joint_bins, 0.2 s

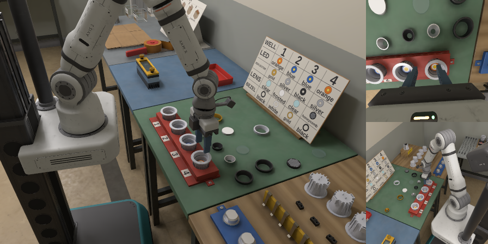R joints 23 26 127 0 27 -33, 442 -160 89, 0 0 -100, 19 -98 0, 48. Torso joints 490. Base. Camera 208 -900 727, 18 80 -58, 98 -22 1

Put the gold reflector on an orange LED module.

107 126 128 128 130 149 112 128 128 128 128
